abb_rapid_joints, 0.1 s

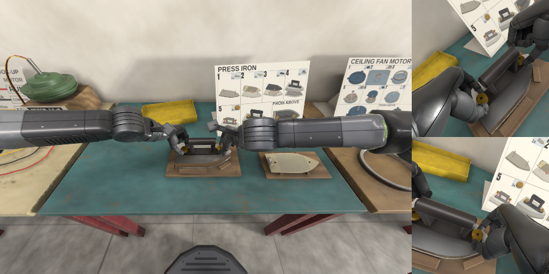R joints 108 39 -102 123 -127 68 -76, 488 -57 73, 1 28 -96, 100 -7 -1, 8, tips 16 31 124, 15 65 125, 7 44 66, -10 40 59, -21 39 53. L joints 117 47 -113 119 71 -41 65, 485 81 73, -11 -27 -96, -93 38 0, 8, tips 14 -31 123, 16 -64 125, 7 -43 65, -10 -41 57, -21 -41 52. Torso joints 179. Base. Head 0 37. Camera 165 0 480, 68 0 -73, 0 -100 0
T_ROB_R: MoveAbsJ [108.4,38.7,-102.4,123.1,-127.3,68.1,-75.6], vmax, fine, tool0;
T_ROB_R: g_MoveTo 7.9;
T_ROB_R: Set_thumb [16.0,31.4,123.5];
T_ROB_R: Set_index [15.0,64.9,124.7];
T_ROB_R: Set_middle [6.7,43.6,66.0];
T_ROB_R: Set_ring [-10.0,39.6,58.5];
T_ROB_R: Set_little [-21.0,39.2,53.0];
T_ROB_L: MoveAbsJ [116.6,47.3,-113.1,118.5,70.6,-40.6,65.5], vmax, fine, tool0;
T_ROB_L: g_MoveTo 7.9;
T_ROB_L: Set_thumb [13.5,-31.0,123.4];
T_ROB_L: Set_index [16.0,-64.4,125.1];
T_ROB_L: Set_middle [6.6,-43.4,64.7];
T_ROB_L: Set_ring [-9.6,-41.0,57.2];
T_ROB_L: Set_little [-21.3,-40.5,52.3];
Set_torso [179.4];
Set_base [0.0,0.0,0.0];
Set_head [0.0,37.2];

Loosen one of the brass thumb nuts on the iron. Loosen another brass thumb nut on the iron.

T_ROB_R: MoveAbsJ [109.6,43.7,-104.3,118.8,-116.3,49.7,-104.6], vmax, fine, tool0;
T_ROB_R: g_MoveTo 0.0;
T_ROB_R: Set_thumb [16.1,42.4,119.9];
T_ROB_R: Set_index [17.1,52.5,121.0];
T_ROB_R: Set_middle [6.7,43.6,63.4];
T_ROB_R: Set_ring [-9.9,40.6,56.9];
T_ROB_R: Set_little [-20.6,39.6,52.0];
T_ROB_L: MoveAbsJ [115.2,44.3,-110.3,124.6,55.1,-56.8,97.6], vmax, fine, tool0;
T_ROB_L: g_MoveTo 0.0;
T_ROB_L: Set_thumb [17.5,-42.9,120.5];
T_ROB_L: Set_index [17.6,-50.9,120.9];
T_ROB_L: Set_middle [6.6,-44.4,62.9];
T_ROB_L: Set_ring [-10.1,-41.5,56.5];
T_ROB_L: Set_little [-21.0,-40.6,52.2];
Set_torso [178.1];
Set_base [-0.1,0.1,0.0];
